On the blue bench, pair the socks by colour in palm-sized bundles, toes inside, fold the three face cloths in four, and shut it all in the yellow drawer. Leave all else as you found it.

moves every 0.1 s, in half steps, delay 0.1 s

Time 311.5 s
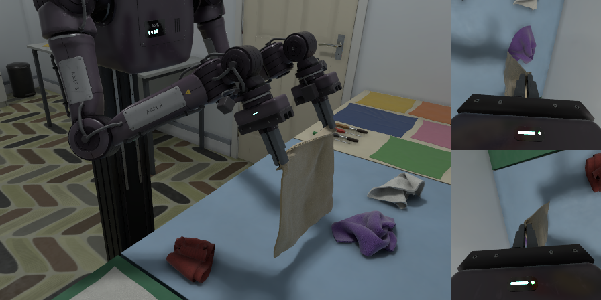C525 R530586419540587470431550553003e429580436 L567586468539587469568450447004e503584549

hold
hold
hold
hold
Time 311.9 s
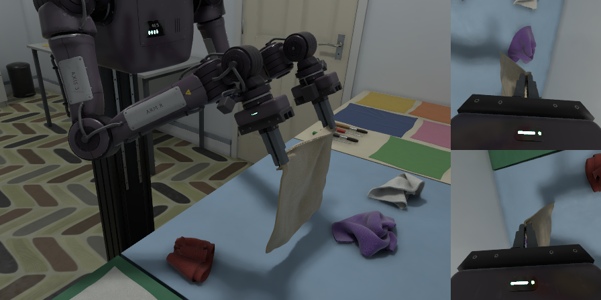C525 R530586419540587470431550553003e429580436 L567586468539587469568450447004e503584549

hold
hold
hold
hold
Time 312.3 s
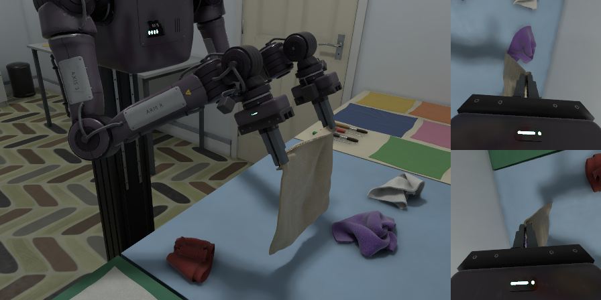C525 R530586419540587470431550553003e429580436 L567586468539587469568450447004e503584549

hold
hold
hold
hold
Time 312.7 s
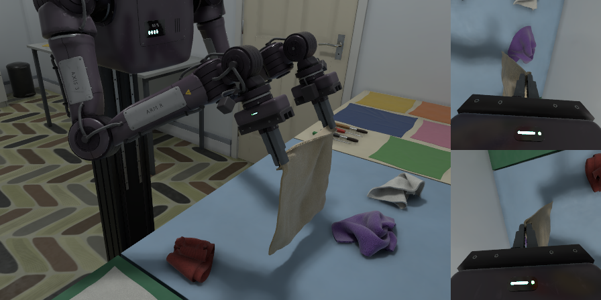C525 R530586419540587470431550553003e429580436 L567586468539587469568450447004e503584549

hold
hold
hold
hold
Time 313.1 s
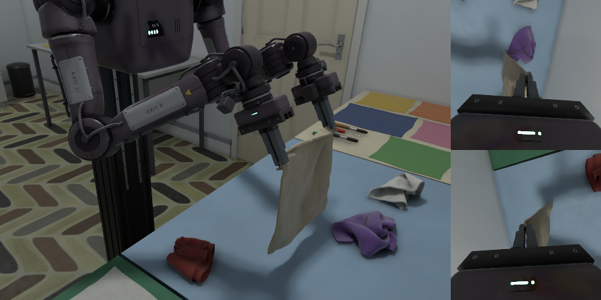C525 R530586419540587470431550553003e429580436 L567586468539587469568450447004e503584549

hold
hold
hold
hold
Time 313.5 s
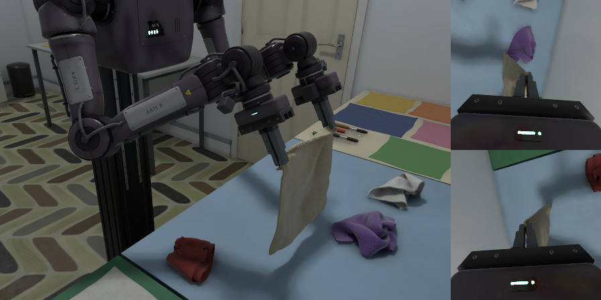C525 R530586419540587470431550553003e429580436 L567586468539587469568450447004e503584549

hold
hold
hold
hold
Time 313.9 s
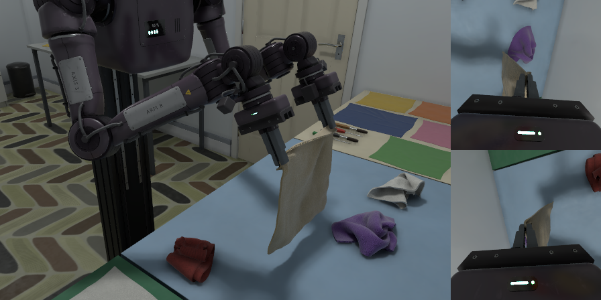C525 R530586419540587470431550553003e429580436 L567586468539587469568450447004e503584549

hold
hold
R487520509 L490518510
R476540514501500502500 L481538518501498502500
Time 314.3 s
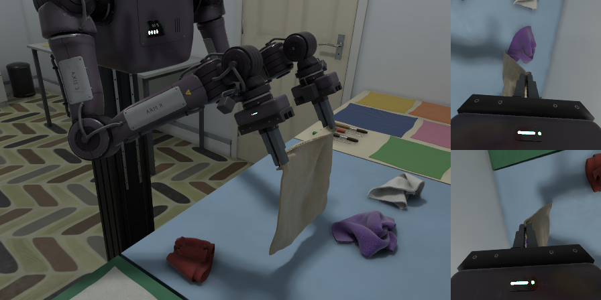C525 R530586419540587470431550553003e429580436 L567586468539587469568450447004e503584549

R471544518502500503500 L474544522
R470542520 L473544524501500502500
R469542521501502502500 L472544526
R467542523502502503500 L469540526501500502500
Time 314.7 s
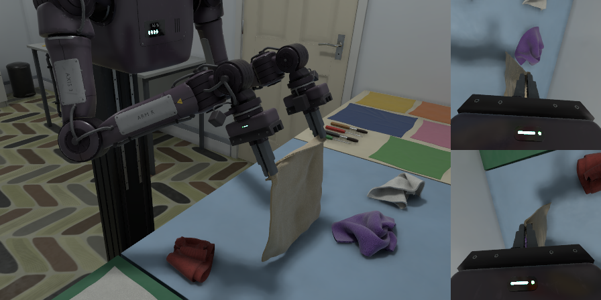C525 R524595423538588471430548553003e421582438 L562595472538587470569452447004e497585556

R465540526503500505500 L466538528502498503500
R461538529503500505500 L463538530503498505500
R457536532505502504500 L459538533503500505500
R453536534505502504500 L454538536505500507500
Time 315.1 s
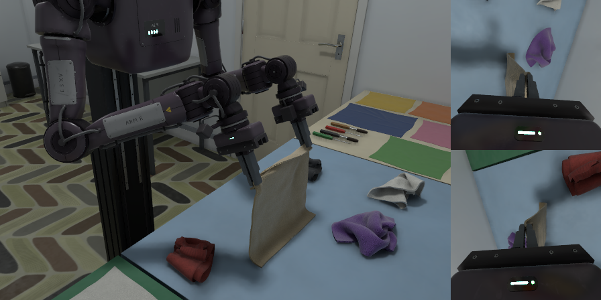C525 R517604428536589472429545554003e413583439 L555604478536589472571454446004e489586563

R453536537505500507500 L453534537505500507500
R453534537505500507500 L453534537505500504500
R452534535505500507500 L451534538505498504500
R453532537505500507500 L453532537505498507500
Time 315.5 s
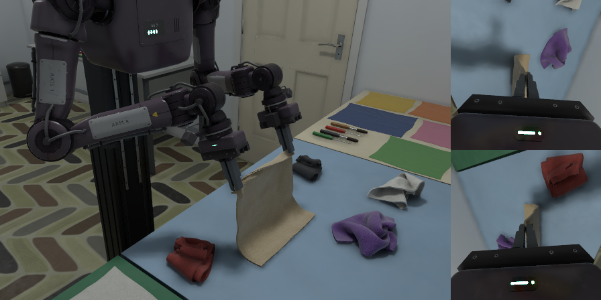C525 R506613436532591475428541556003e404582439 L545613486532591475572459444004e482585573

R453532537503502505500 L453532537505500507500
R452532535503502505500 L453532537505500507500
R452530535505500507500 L453530537505500507500
R453528537505500507500 L453528537505500504500
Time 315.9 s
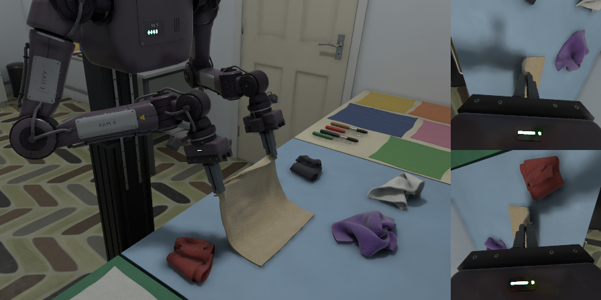C525 R496620444528593478426536557003e396580437 L534620494528593478574464443004e475581582

R453528537506500505500 L454528539505500504500
R453528537505500507500 L454528539505500507500
R451526538505500507500 L453528537505498507500e475476534
R455524533503500505500 L456524535506498505500e490476538
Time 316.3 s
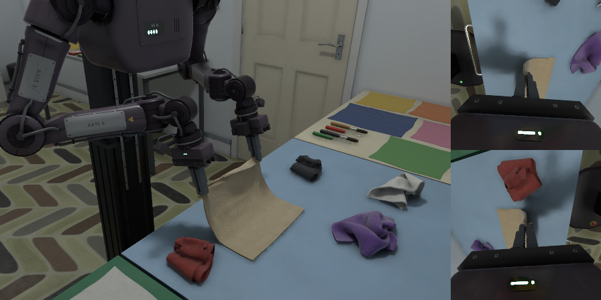C525 R486627452524595481425531558003e389578436 L524627502524595480575469442004e468576589

R471514522 L473514524
R490504507501500502500 L490504507501500502500
L500500500
hold
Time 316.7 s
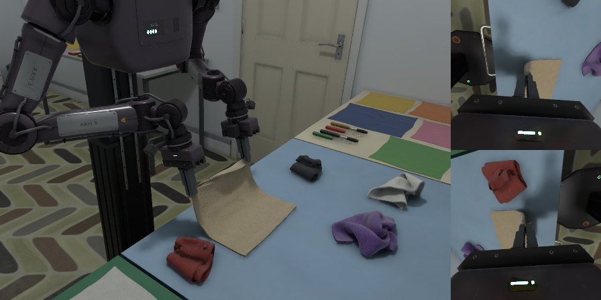C525 R479630457522596483424528559003e386576435 L518630506522596483576472442004e466573595

hold
R498498501
hold
R508500494501500502500 L507500495501500502500
R526504482503500505500 L526502482503500505500
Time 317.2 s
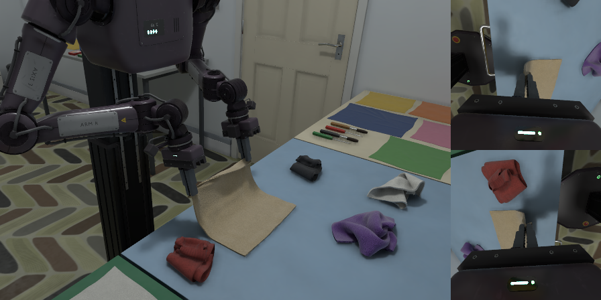C525 R480630457522596483424528559003e386576435 L518630506522596483576472442004e466573595

R540506473505500507500 L539506471505500507500
R542510469505500507500 L543510468506500508500
R541512467506500508500 L543512471507500507500
R537514470506500508500 L539514471507500507500
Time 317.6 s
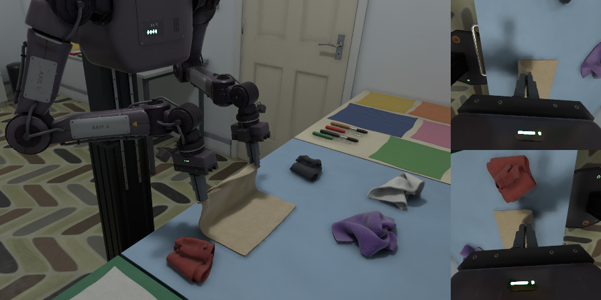C525 R487632451518597486423523560003e391582448 L526632501518597486577477441004e467580583

R536514471505500507500 L535516474505498507500
R534518472505500507500 L534518472505500507500
R534522472505500507500 L532522473506500505500
R532526473505502507500 L532526473506500508500
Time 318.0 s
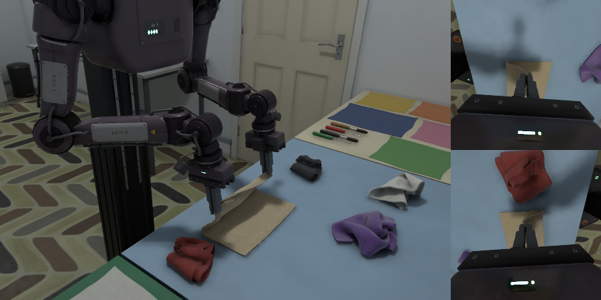C525 R496636445512599491422515560003e401586457 L534636494513599490578484440004e472585570

R534528475506500505500 L534528475506500508500
R530532477506500505500 L530530477505500507500
R526532478505500507500 L525534480506500505500
R523534480505500507500 L522536483506500505500
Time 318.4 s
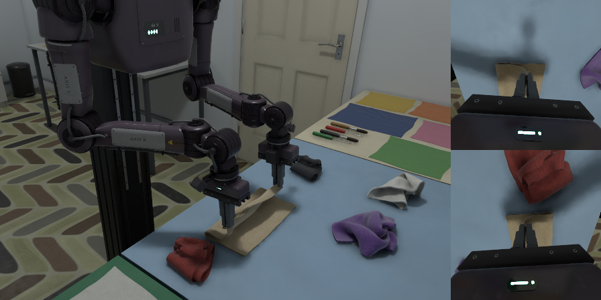C525 R504643439507600495421508561003e413587462 L542642488507600494579491439004e478587558

R520536484505500507500 L522536483505500507500
R519540485505500507500 L520538484506500508500
R515532487505500507500 L514532488
R505514494 L507516495501500502500
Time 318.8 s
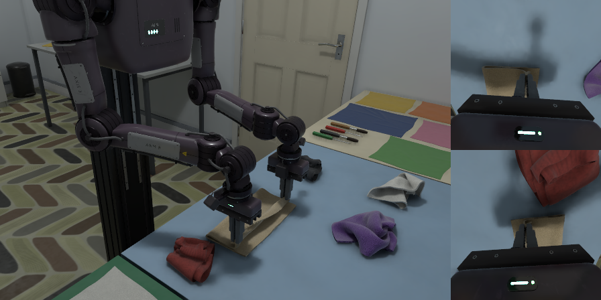C525 R509651435502600499421502561003e424586463 L547651484501600498579498439004e483587548

hold
R496500501
L498498501503500501500
hold
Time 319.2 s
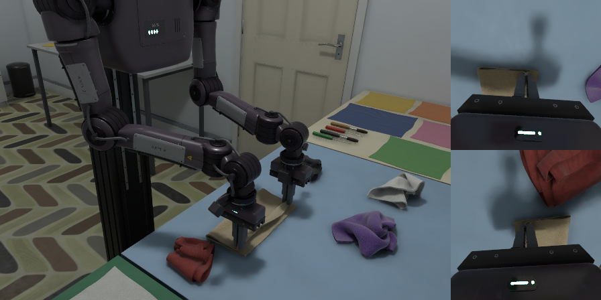C525 R510653434500600500421500561003e426586463 L548653483500600499579499439004e484587546

hold
R492488506
R485476510 L497498502
R485478510
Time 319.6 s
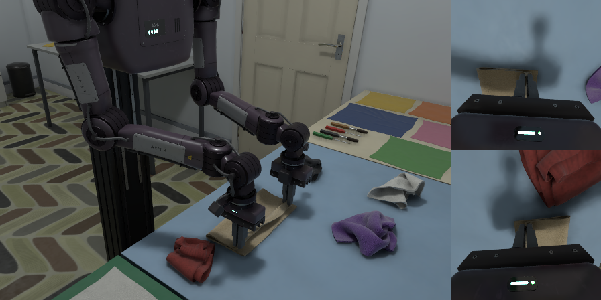C525 R510652434500600500421500561003e425586463 L549654483500600500579500439004e485587546

R487488509
R488498508
R490506507
R492516506
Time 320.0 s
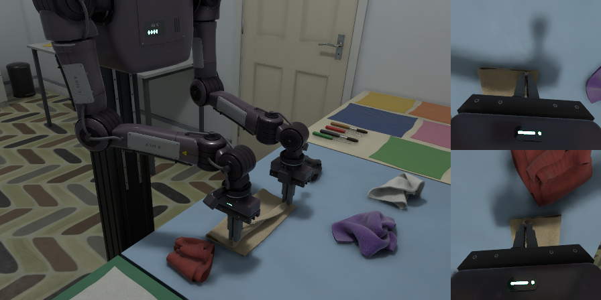C525 R507649436500600500421500561003e422586463 L548653483500600500579500439004e485587546

R492524506
R495516503
hold
hold
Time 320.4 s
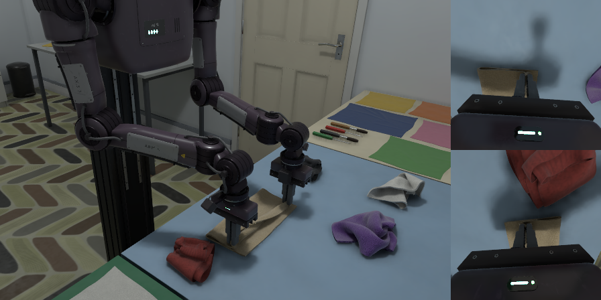C525 R506653437500600500421500561003e421587464 L548653483500600500579500439004e485587546

R497502499500500500510 L502500499500500500510
R496502501500500500517 L503500498500500500515
L505500497
R497502499500500500527 L505500497500500500524
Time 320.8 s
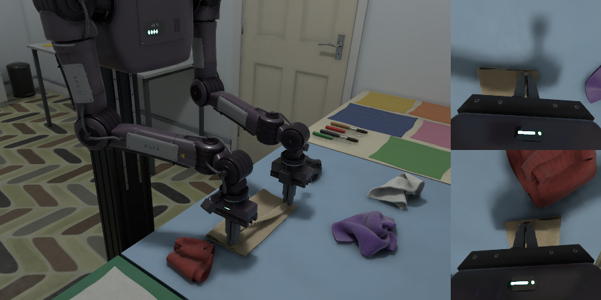C525 R506653437501600500421501561003e421587464 L549654483500600499579500439004e485587545

L503502498
R498496501500500500517 L503498498500500500512
R500478500 L503478498
R503460498500500500503 L502458499500500500504
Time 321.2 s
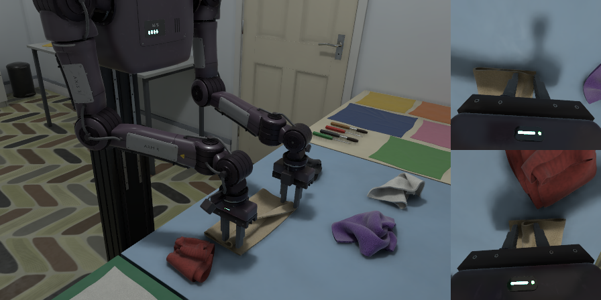C525 R506653437500600500421500561032e421587464 L550653482500600499579500439033e486586544

R505452497 L500450500
R503456498 L497454499
R501474497 L497472499
hold
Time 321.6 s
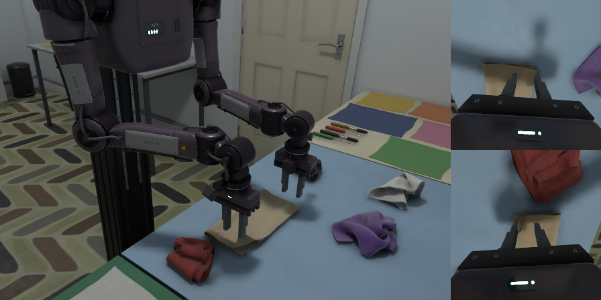C525 R507644436501600500421501561035e421587461 L550644482500600499579500439037e487586546

R498498501
hold
hold
R486494480497486499503 L492498503500514500500
R476488461496474501504 L485498506500528500500
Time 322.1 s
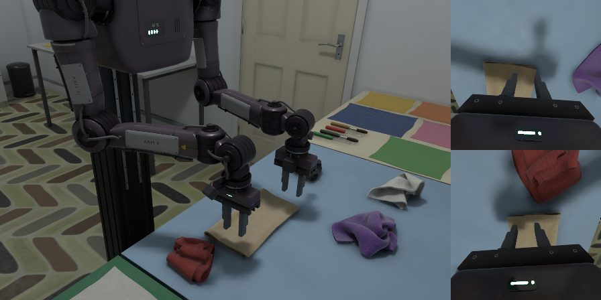C525 R507643436500600500421500561035e421587461 L550643482500600500579500439037e488586546

R472486456496470501500 L482500505500534500500
R473488458494470499506 L482500505500534500500
R476490461494470499500 L485500506500534500500
R477490463494470499500 L485500506500534500503
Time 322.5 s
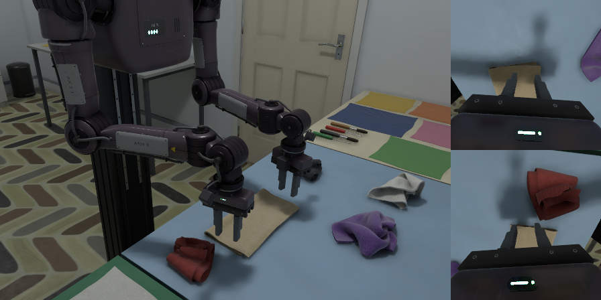C525 R502641427501600496410502543041e417587459 L547643482500600500562500422037e485587549

R478490464496470498500 L485500506500532500500
R479488466496472498504 L486500505500532500500
R480490467494472499500 L488500503500534500500
R481490469494470499500 L488500503500534500500
